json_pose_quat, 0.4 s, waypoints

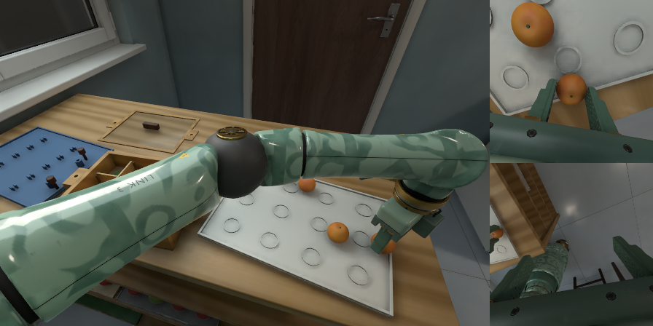R 542 -384 303, 0 0 -100, 0 -100 0, 110. L 542 -100 39, 0 -1 -100, 86 -51 0, 41. Base. Head 26 41. Camera 197 37 457, 68 33 -66, 44 -90 0
{"right": {"position": [0.542, -0.384, 0.303], "rotation": [0.000, -1.000, 0.000, 0.001], "gripper": 0.110}, "left": {"position": [0.542, -0.100, 0.039], "rotation": [0.002, 0.868, 0.497, -0.002], "gripper": 0.041}, "base": [0.000, 0.000, 0.000], "head": [0.455, 0.718]}

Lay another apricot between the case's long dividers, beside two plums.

{"right": {"position": [0.542, -0.385, 0.303]}, "left": {"position": [0.542, -0.089, 0.104], "gripper": 0.039}}
